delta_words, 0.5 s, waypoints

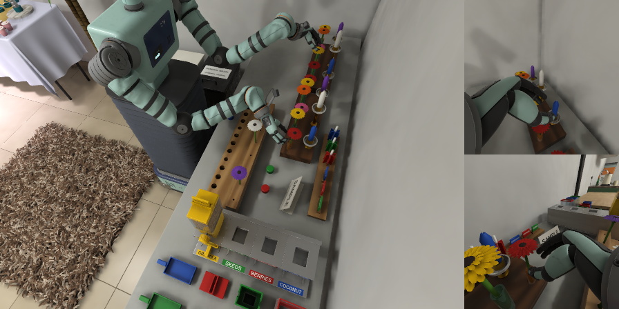R 153 777 582, 72 69 -6, -9 1 -100, 29, tips 13 19 104, 18 60 105, 4 60 105. L 314 639 945, 65 70 -30, -41 0 -91, 29, tips 12 -19 105, 18 -60 106, 3 -60 105. Base. Camera 898, -6 84 54, 100 7 0

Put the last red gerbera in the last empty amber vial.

R left 33 up 48 away 7 open 1t500500500i500500501m500499500 L left 1 open 1t500500500i500501500 B500500500
